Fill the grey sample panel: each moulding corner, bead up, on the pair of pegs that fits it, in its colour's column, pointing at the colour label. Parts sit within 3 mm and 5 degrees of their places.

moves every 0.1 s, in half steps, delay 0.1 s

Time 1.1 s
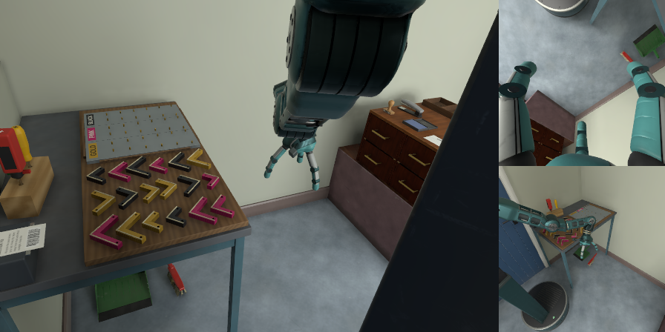C533 R543639460500600500435500576148t500416653i573542653m427542653e528569409

hold
R497498503502504501500t500506500i495497500m505497500
R494496510504510501500t500512500i490494500m510494500
R486492525510524501500i490494500m510494500
R475486542516544503500t500509500i491495500m509495500
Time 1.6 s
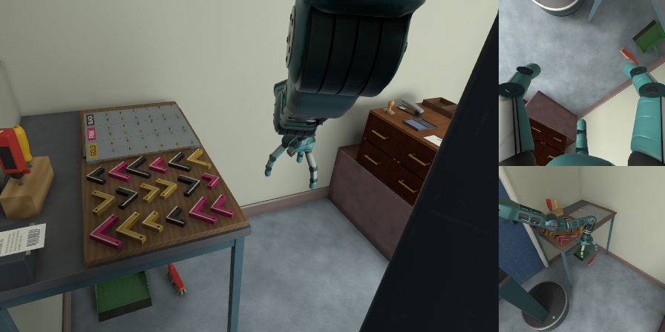C533 R541638463500600504442497581131t500426653i564537653m436537653e528566411

R468480546519560503500t500506500i491495500m509495500
R469478542519570503500t500505500i491495500m509495500
R470482535516574503500t500505500i491495500m509495500
R471484525510578503500t500507500i491495500m509495500
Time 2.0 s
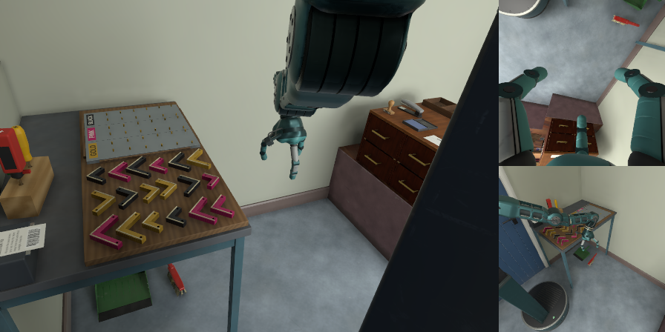C533 R535634473503599517487484598111t500433653i554531653m446531653e528557417

R471486515507578504500t500508500i490495500m510495500
R474490506505578504500t500508500i490494500m510494500
R473498495500578506500t500508500i490494500m510494500
R471500488496578507500t500508500i490494500m510494500
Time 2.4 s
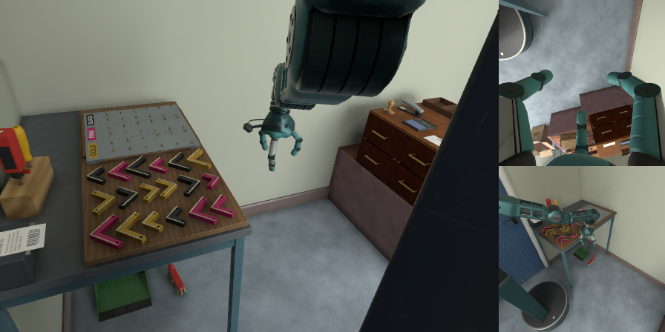C533 R528632474511598516544481588088t500443653i543525653m457525653e527557416

R468504478494576508500t500508500i490494500m510494500
R465506467494572508500t500508500i489494500m511494500
R461510453492568509500t500511500i489494500m511494500
R458510438491566511500t500512500i489494500m511494500
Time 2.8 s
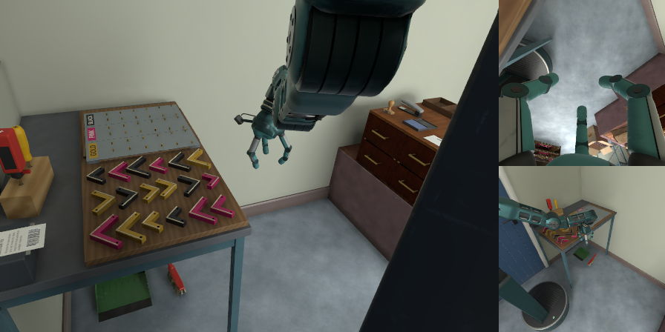C533 R521633467510599505584489553062t500453653i531518653m469518653e527570408

R457510421489564509500t500512500i490494500m510494500
R457506406491560508500t500513500i495497500m505497500
R457502393494556508500t500513499i495497499m505497499
R461496383498554506500t500507499i498499499m502499499
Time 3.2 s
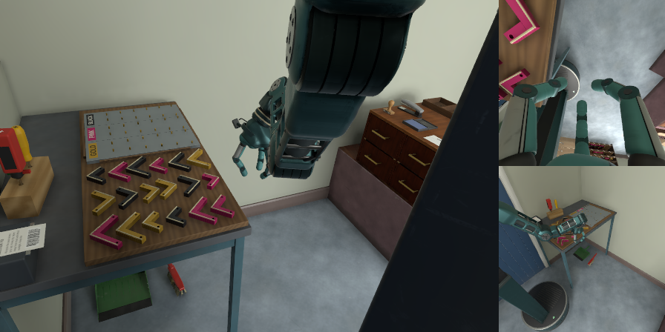C533 R511634448504600495599497511038t500469653i522513653m478513653e525588388

R467490385500550503500t500508497i486492494m514492494
R473484390503548503500t500502500i499500500m501500500
R480482407504542501500t500505499i494497498m506497498
R487484429506534500500t500515494i485491491m515491491
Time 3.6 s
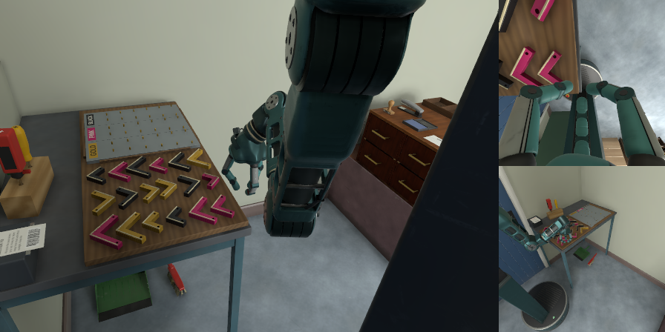C533 R505631425500600497597499477025t500475652i516510651m484510651e524600362

R494488455506522500500t500501501i504502502m496502502
R498494477503512500500
R501498493500506500500
R500500500
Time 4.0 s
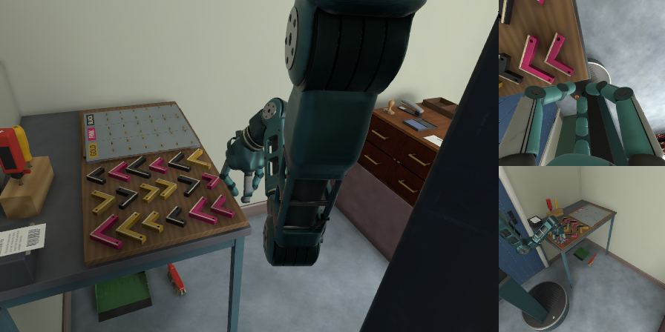C533 R504629418500600500594500466027t500477652i518511652m482511652e524601354

hold
R500500500
hold
B500500498
B500500494
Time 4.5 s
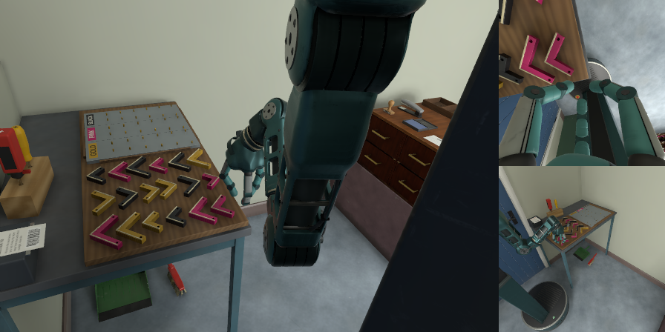C533 R504629418500600500594500465030t500476652i520512653m480512653e524601354

B500500488
B500500482
B500500477
B500500471
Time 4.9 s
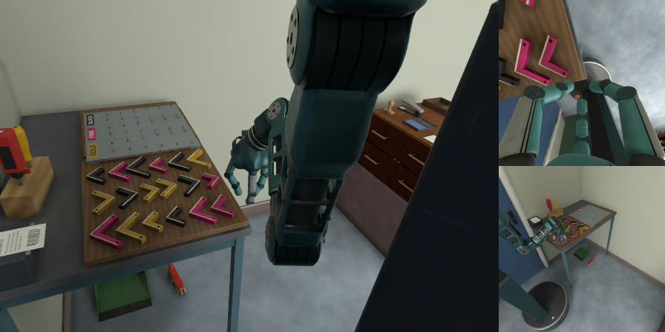C533 R508629420500600500592500461030t500476652i520512653m480512653e525601354

R502500501 B500500465
B500500460
B500500455
B500500450
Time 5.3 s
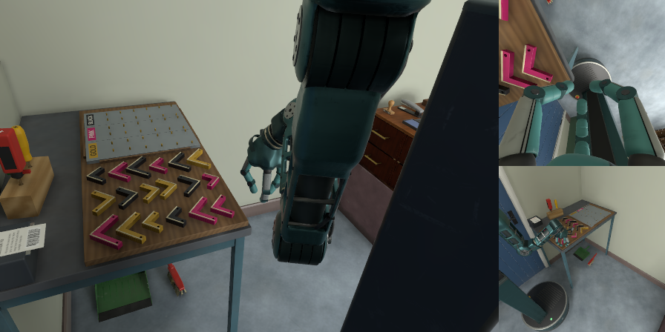C533 R520629423500600500587500450030t500476652i520512653m480512653e529601356

B500500445
B500500441
B500500437
B500500433
